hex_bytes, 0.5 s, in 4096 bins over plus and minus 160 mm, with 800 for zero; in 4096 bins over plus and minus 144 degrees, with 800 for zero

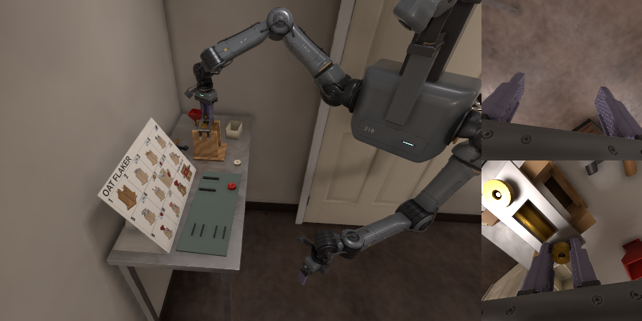R -152 592 1075, 0 100 0, -81 0 58, 25. L 276 967 511, -4 100 1, 86 3 50, 94. Base. Camera 1623, 0 63 78, 100 0 0

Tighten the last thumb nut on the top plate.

8048088028047FBB4DDFD800800800800800800000800800800
